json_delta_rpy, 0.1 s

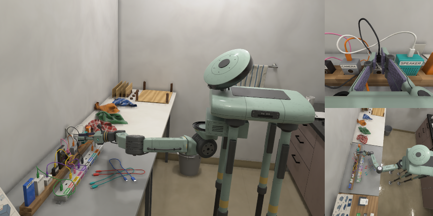R 961 -189 927, 99 0 -13, 0 -100 0, 11. Base. Camera 281 1556 1734, 10 -94 -31, -99 -12 4

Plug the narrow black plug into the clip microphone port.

{"arm": {"position": {"x": 0.0, "y": 0.0, "z": -3.0}, "grip": 0.00}}
